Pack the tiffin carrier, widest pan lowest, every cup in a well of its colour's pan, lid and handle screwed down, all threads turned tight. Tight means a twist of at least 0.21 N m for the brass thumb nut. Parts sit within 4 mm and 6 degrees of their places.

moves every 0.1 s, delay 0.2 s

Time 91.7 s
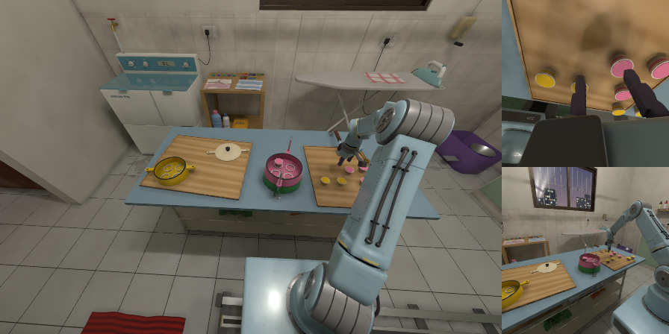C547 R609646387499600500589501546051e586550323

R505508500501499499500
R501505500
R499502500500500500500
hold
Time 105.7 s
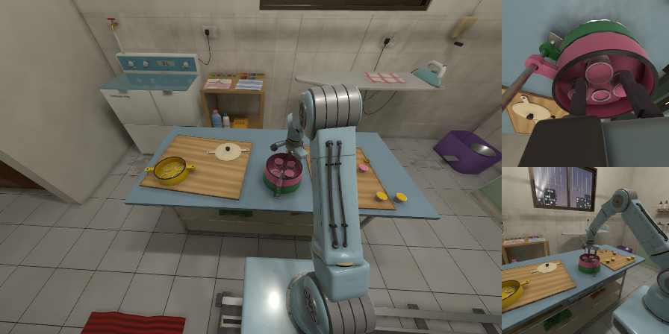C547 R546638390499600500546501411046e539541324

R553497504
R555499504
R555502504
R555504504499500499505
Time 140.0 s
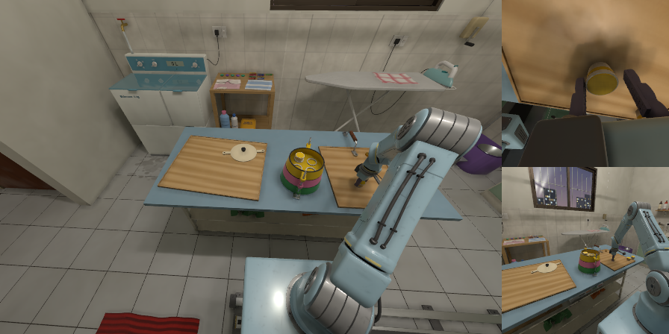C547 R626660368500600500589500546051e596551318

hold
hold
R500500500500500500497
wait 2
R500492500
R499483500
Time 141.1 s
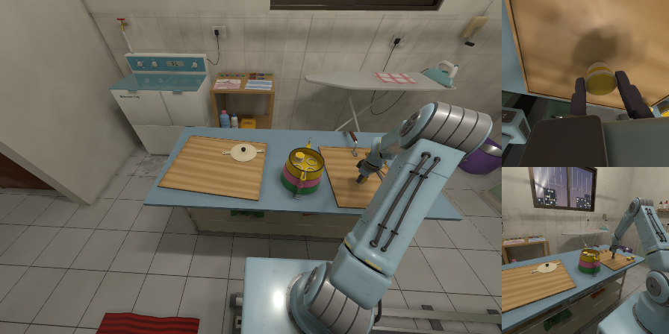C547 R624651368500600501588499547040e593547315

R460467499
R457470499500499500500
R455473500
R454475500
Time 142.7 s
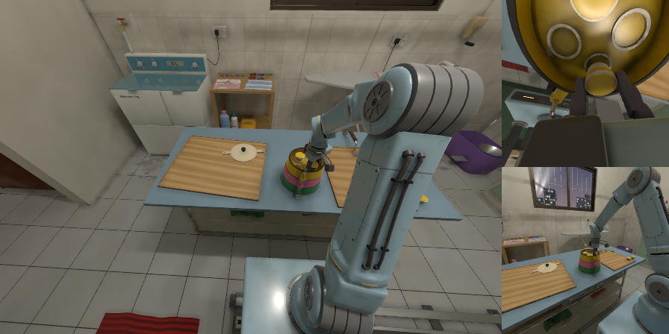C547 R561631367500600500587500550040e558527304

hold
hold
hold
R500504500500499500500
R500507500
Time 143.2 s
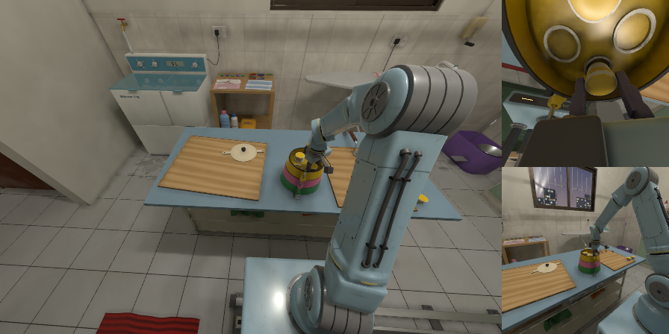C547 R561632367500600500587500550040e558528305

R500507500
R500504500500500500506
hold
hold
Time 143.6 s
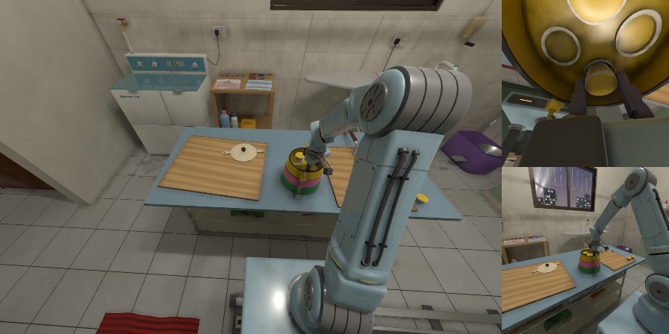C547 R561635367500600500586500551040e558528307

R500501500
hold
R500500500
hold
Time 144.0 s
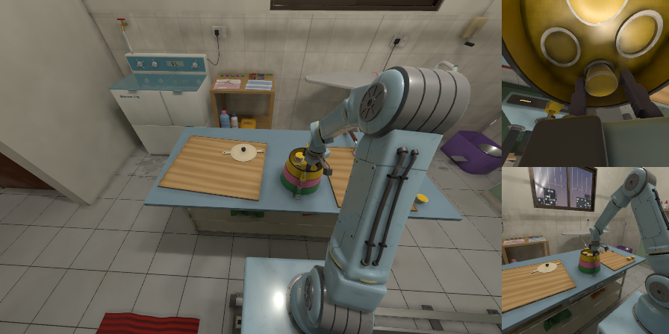C547 R561635367500600500586500551046e559529307

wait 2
R500492500
R500483500
R502475499500501500500
R507473498500503500500
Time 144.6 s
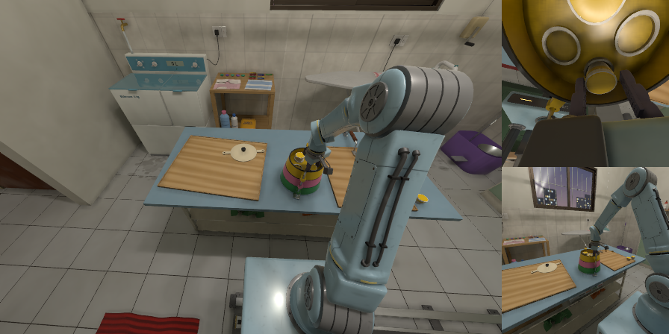C547 R561633367500600500586500551046e558528306

R524482496500507500500
R542494494499511500500
R552501493500514501500
R554503492500515501500
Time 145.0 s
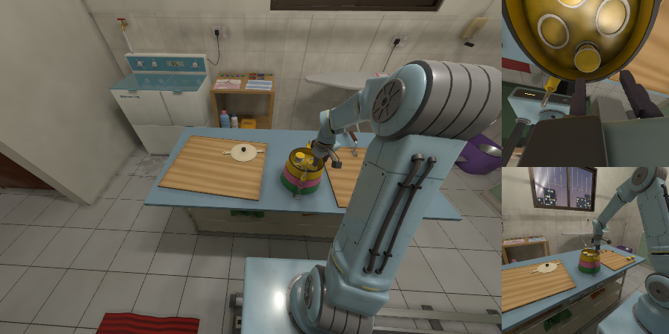C547 R568624366500600500590500544046e559525300

R554504492500515500500
R554506492500515500505
R554507492500515500500
R554508491500515500500
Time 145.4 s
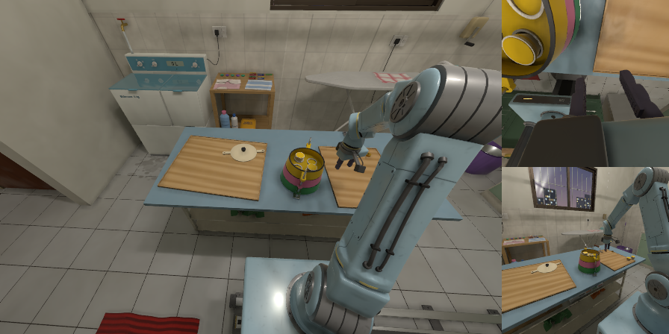C547 R591625363499600500597501523046e567526301

R554510492500514499500
R553510491500512499500
R552511491500511500500
R552512491500512500500
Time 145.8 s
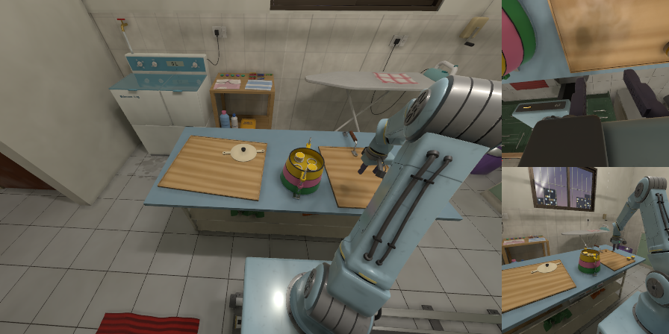C547 R615629360499600500600501502051e577531303

R552514491500512500500
R552515491500512500500
R551518491500512500500
R549521491500512500500
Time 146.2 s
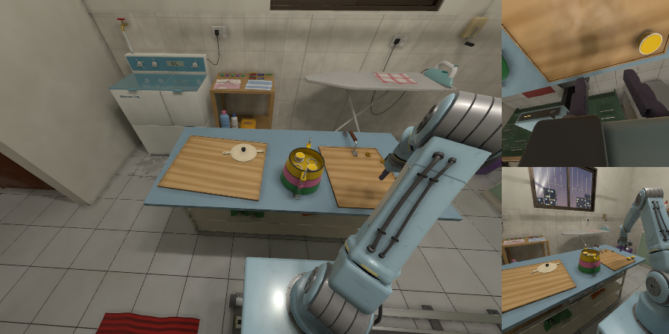C547 R638635356499600500599501484051e589538306

R544527492500511499500
R536530493500510499500
R520526497500507500500
R508519499500504500500
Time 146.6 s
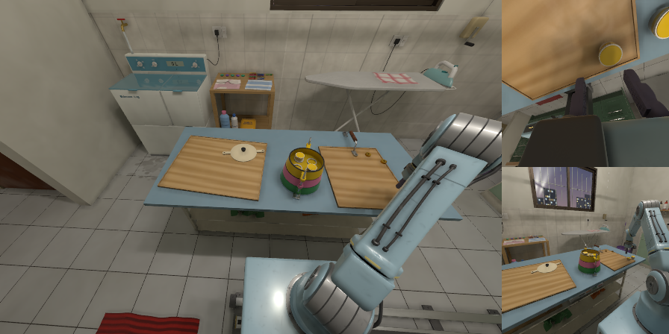C547 R658645353499600500594501467051e603549310

R502511500500502499500
R500505500
hold
hold
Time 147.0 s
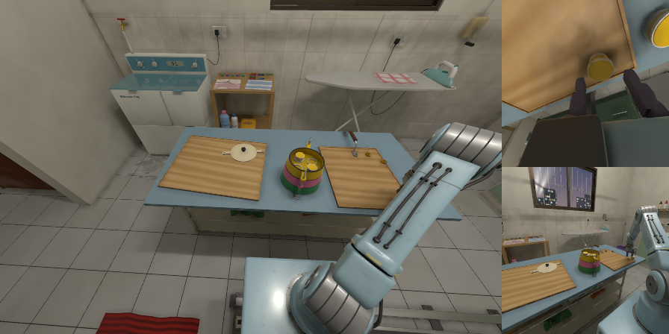C547 R662653352499600500592501462051e608556312

R500500500
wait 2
R500507500
R501514500501500500500
R501516500
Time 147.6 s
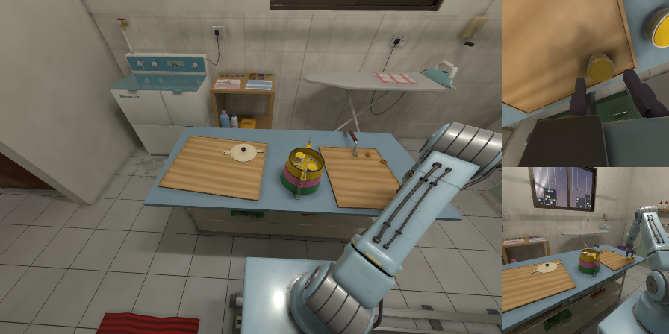C547 R662653352500600500592500462051e608556312

R501514499
R501510500
hold
R500501500
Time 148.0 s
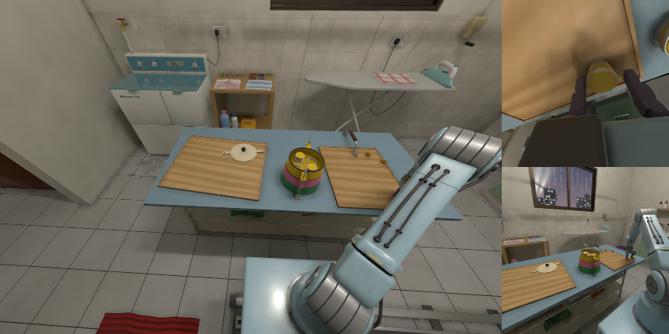C547 R662659352499600501592501462051e610559313

R500500499500500500487
hold
R500500500
hold
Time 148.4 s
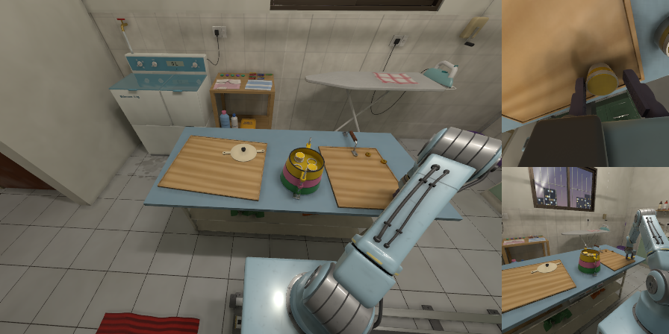C547 R663660352499600501592501462047e610560313

hold
R500500500500500500497
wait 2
R500493500
R499483501500501500500
R491470503500503500500
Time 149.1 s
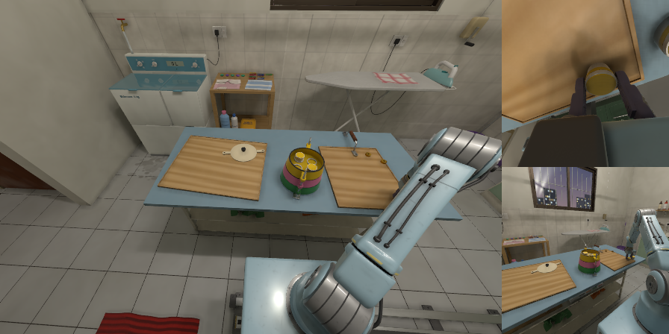C547 R663660352499600501592501462040e610559313

R481461507500506500500
R470462511500508500500
R463468515500508500500
R457475516499508500500
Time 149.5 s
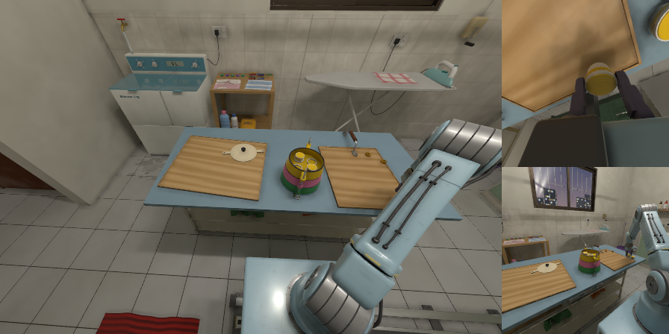C547 R659648353499600501590501457040e604552312

R455478517499508500500
R453481518500508500500
R453483518500509501500
R453485518500508501500
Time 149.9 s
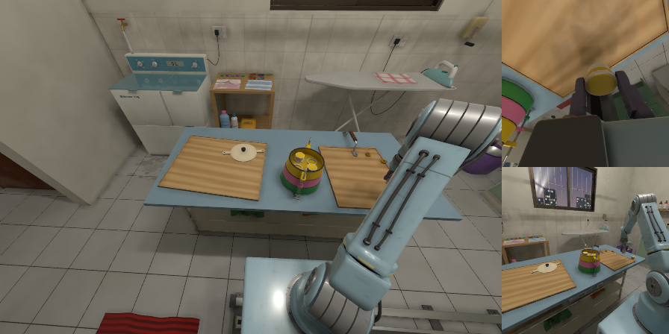C547 R641636360500600500584500446040e590542312

R452485519500508500500
R452486518500508500500
R452487520500508500500
R453488520499510500500
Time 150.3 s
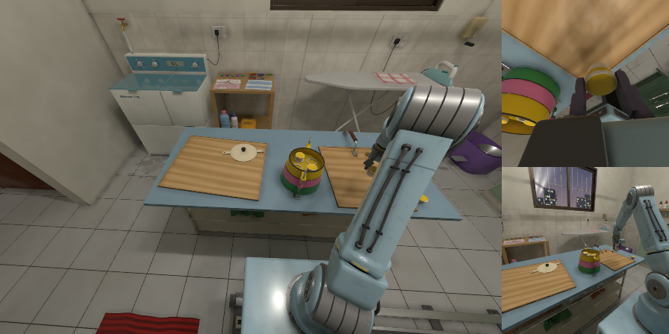C547 R620629367500600501577501436040e576536313

R452488520499512500500
R451489521500513500500
R452491521500513500500
R452492522500513501500
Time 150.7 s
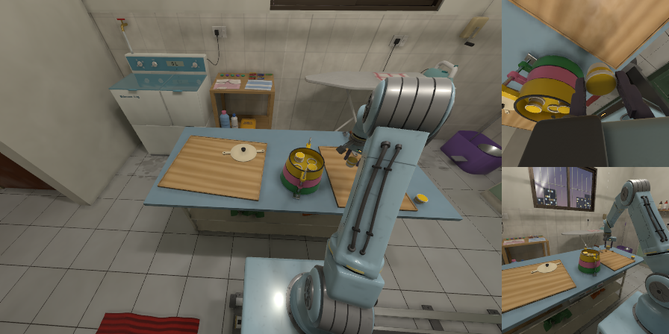C547 R598624376500600500566500425040e563533313

R453494522500513501500
R457498520500512500500
R465504516500510500500
R479517510500506500500
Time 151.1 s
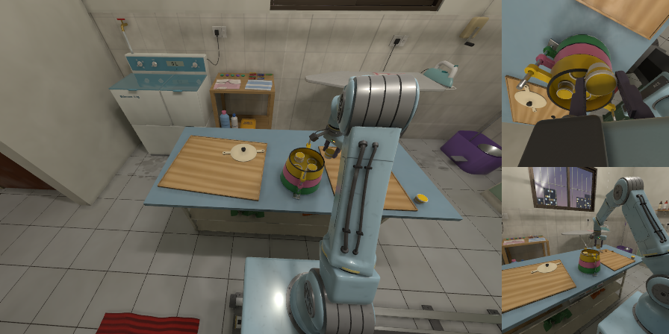C547 R577620385499600500550500413040e552534316

R493529503
R500529500
R501519500
R501509500
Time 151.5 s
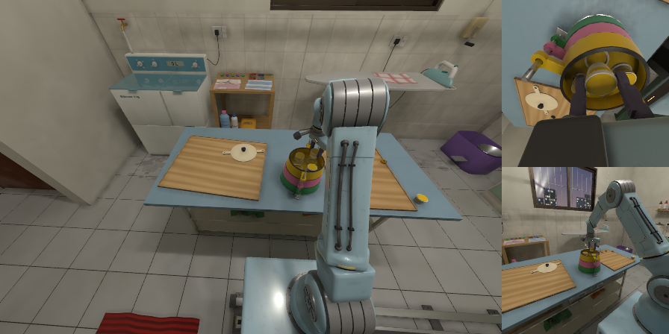C547 R567627389500600500541500409040e547537320

R500505499
hold
R500500500
hold
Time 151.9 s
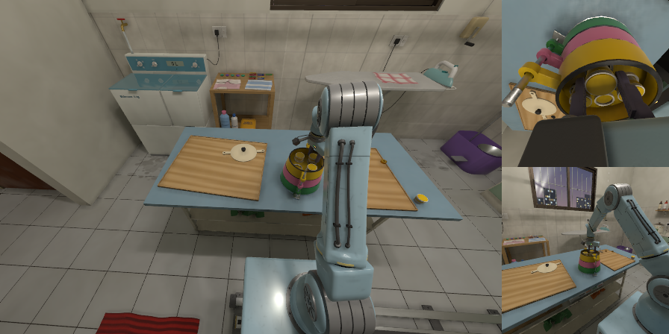C547 R568633389499600500541500409040e547539322

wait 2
R500504500
R500507500
R500507500
R501504500500500500506
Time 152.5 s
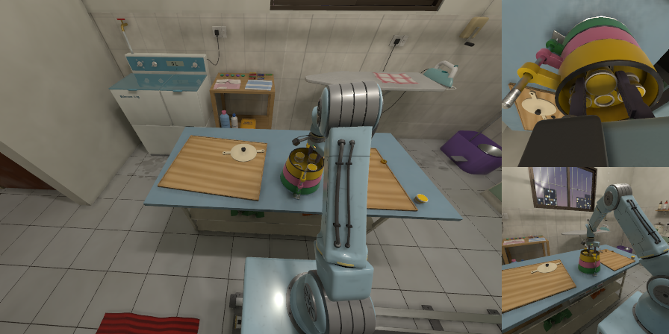C547 R568633389500600500541500409040e547539323

R501502500
R500502500
hold
hold
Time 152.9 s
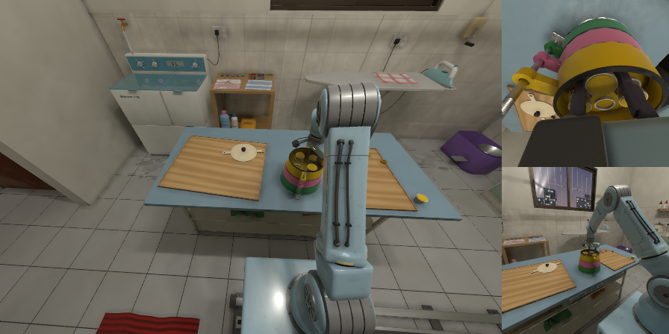C547 R568635389500600500541500409046e547540324

hold
R500492501
R501483501
R504477500
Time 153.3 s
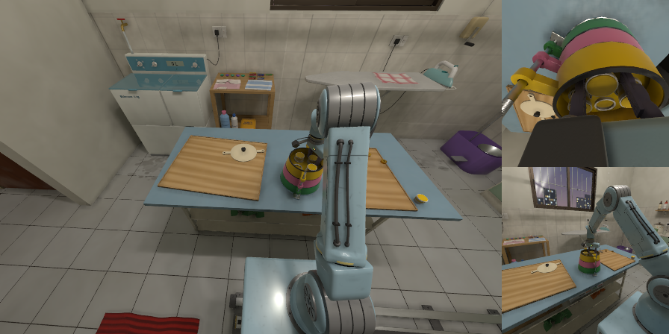C547 R568635389499600500541500409046e547540324

R510476498
R526482494
R542491490500499500500
R550498488
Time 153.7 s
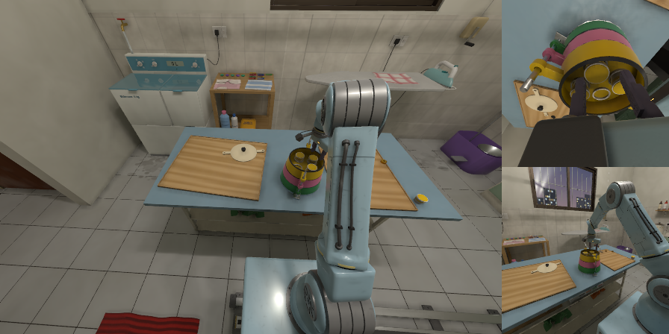C547 R571625389500600500541500409046e548537320

R551502487500499500505
R551505486500498500500
R551506486
R551507485
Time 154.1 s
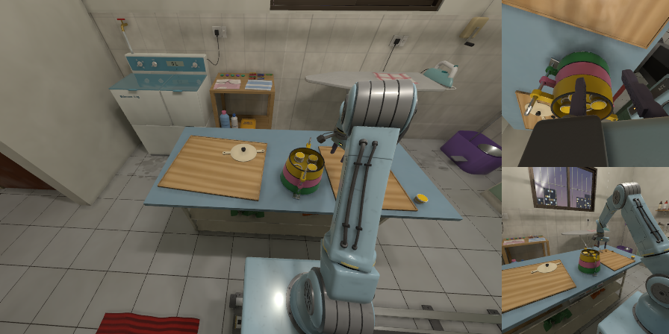C547 R593625384499600500543500410051e558537319

R550508484
R550509484500499500500
R551509484
R550510484
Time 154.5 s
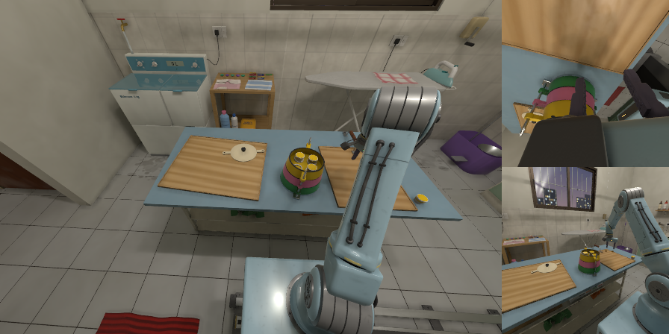C547 R615628377499600500544500410051e570540319

R549509485
R550510484
R551511484
R549511484501499500500
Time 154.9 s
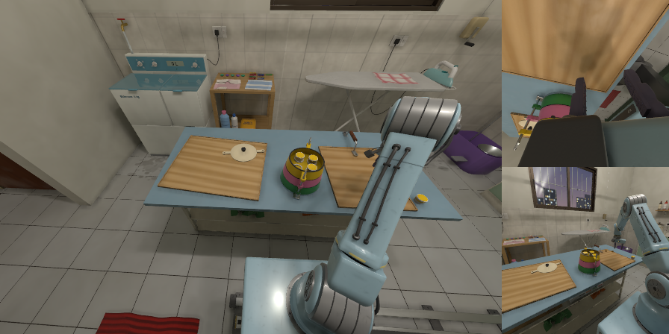C547 R637632371499600500545500410051e583545320

R549511484
R549512484
R549514485500500499500
R548517485
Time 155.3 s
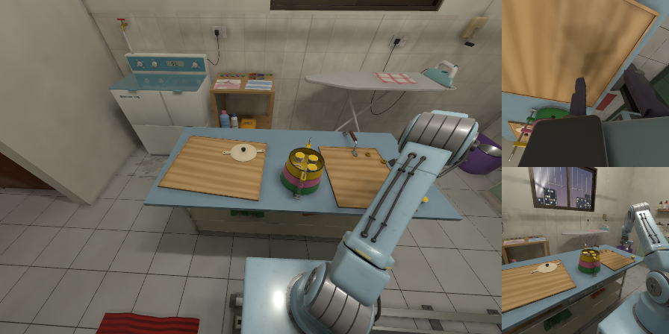C547 R659637364499600501545501411051e598553319

R547519485
R543523486500499500500
R536526488
R522523494
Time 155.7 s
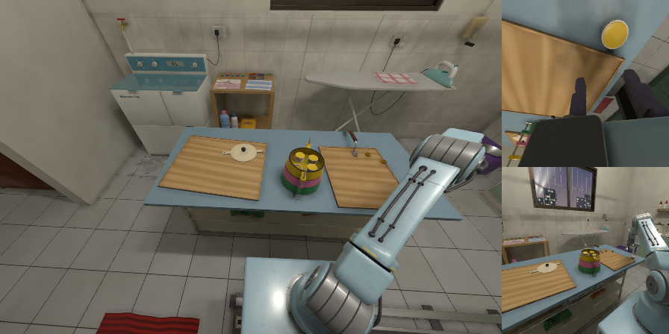C547 R680645358500600501546501411051e613566317

R509517498
R502510500
R500505500
hold
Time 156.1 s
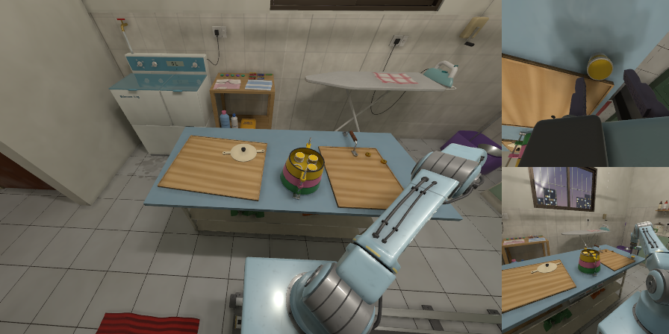C547 R688654355499600501546501411051e621578315

hold
hold
R499507500
R499514500
R499517499
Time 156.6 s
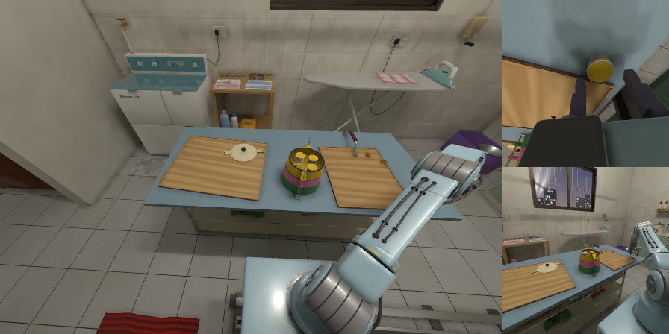C547 R688655355499600501546501411051e622579315

R500514499
R501508499
R501504500
hold
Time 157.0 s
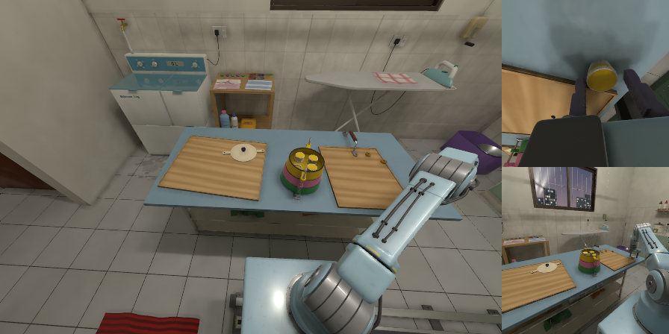C547 R688661355499600501546501411051e622581316

hold
R500500500500500500487
hold
hold
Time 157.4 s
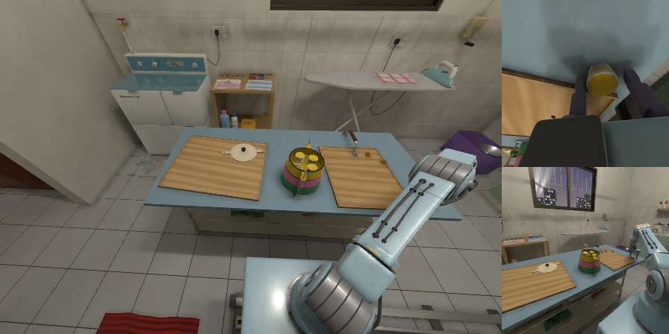C547 R688662355499600501546501411051e623582316

hold
hold
R500500500500500500497
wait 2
R500491500
R498481500
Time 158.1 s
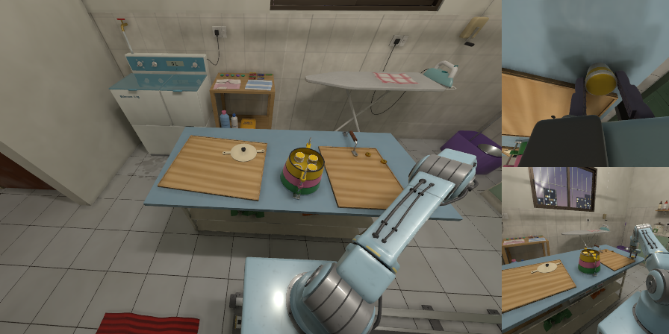C547 R688662355499600501546501411040e623582316

R489468502
R478461504
R466462506
R458468507
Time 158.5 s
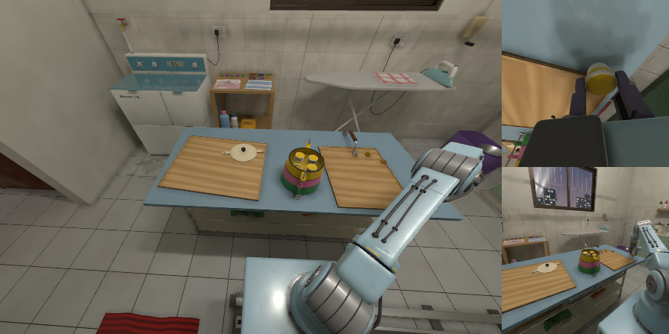C547 R685652355500600501546501411040e620576316

R452474509
R450478509499499500500
R448481510
R447484510
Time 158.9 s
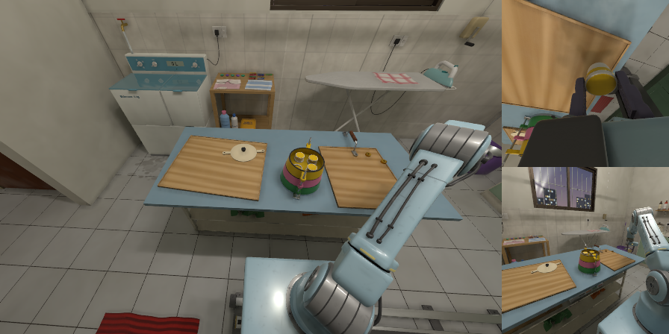C547 R666639358500600501546501411040e606558316

R448486509
R447487510
R448488510500499500500
R446489510
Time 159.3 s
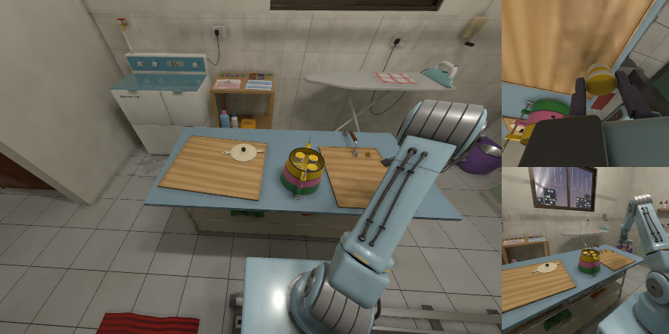C547 R643632362500600500547500412040e590545315

R447489510
R447489511
R447489510
R448490509
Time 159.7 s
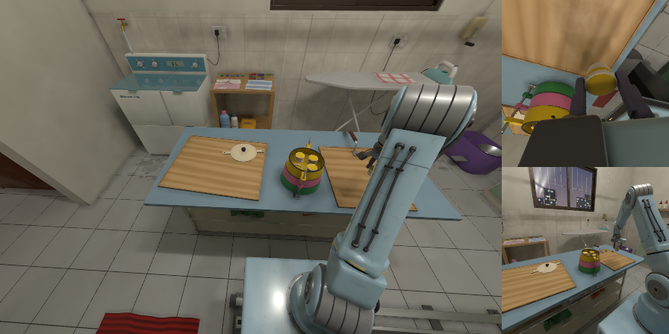C547 R620627366500600500548500412040e575536313

R446491510500499500500
R447491511
R446491511
R446493510500499501500
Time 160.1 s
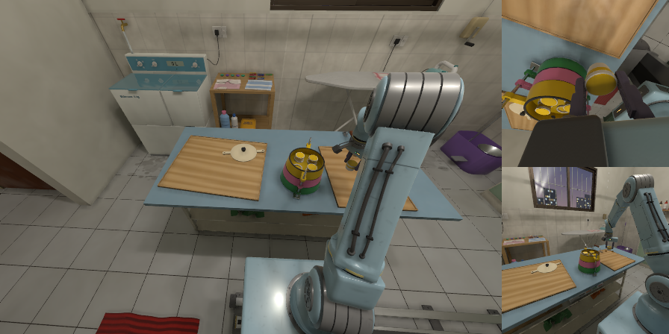C547 R596623370500600500548500412040e562531310

R446494510
R446496511499499500500
R447500511
R447505511500499500500
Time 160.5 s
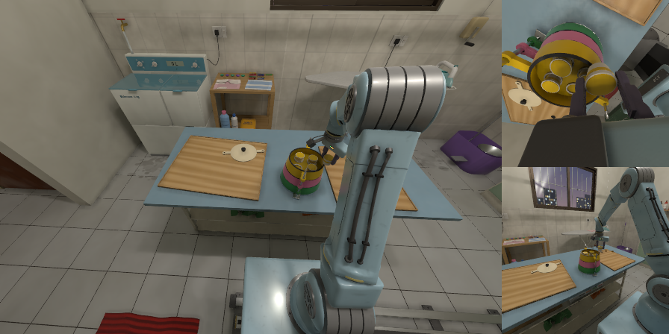C547 R573620374500600500549500413040e552528307

R455517509
R465527507
R480527504
R493520501
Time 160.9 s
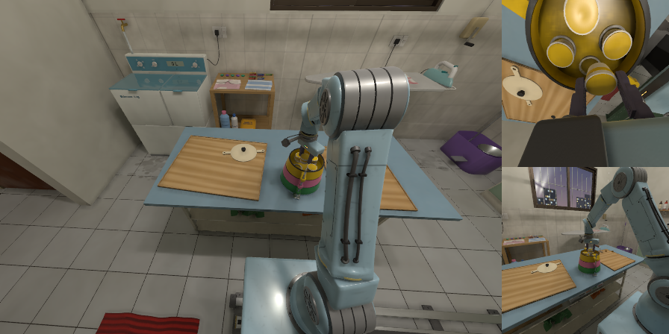C547 R552625378500600500550500413040e542529309

R499511500
R500505500
R500501500
R501500500
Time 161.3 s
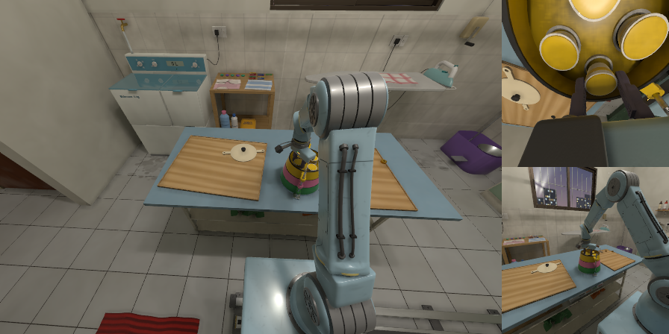C547 R548632379500600500550500413040e540533314

hold
hold
R500503500500499500500
R500507500
R501507500e497503504
